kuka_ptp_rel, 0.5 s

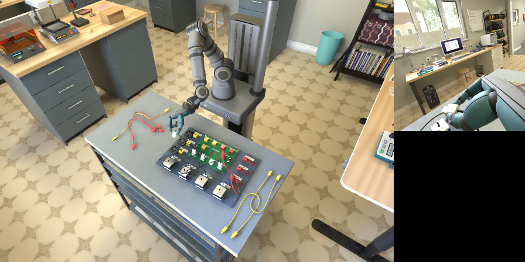R joints -118 -30 -97 131 48 -48 11, 550 72 1001, 73 46 -51, 56 -83 4, 6, tips 13 26 104, 13 51 105, 5 38 53. Torso joints 506. Base. Camera 1014 614 1758, -51 -45 -73, -62 78 -5

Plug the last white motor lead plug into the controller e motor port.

PTP_REL {A1 3.72, A2 -0.27, A3 0.71, A4 1.31, A5 -17.16, A6 7.53, A7 -4.64}
GRIP(0.0)
